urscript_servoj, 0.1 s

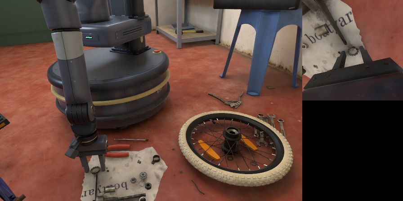R joints -36 101 66 1 10 0, 403 248 15, 4 3 -100, 58 -81 0, 46. Torso joints 57. Camera 696 697 543, -73 -49 -49, -53 85 -6
servoj([-0.6252, 1.7614, 1.1502, 0.0115, 0.1732, -0.0043])
rq_move(149)
set_torso([0.057])

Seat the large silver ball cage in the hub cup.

servoj([-0.6257, 1.7613, 1.1497, 0.0093, 0.1753, -0.0016])
rq_move(202)
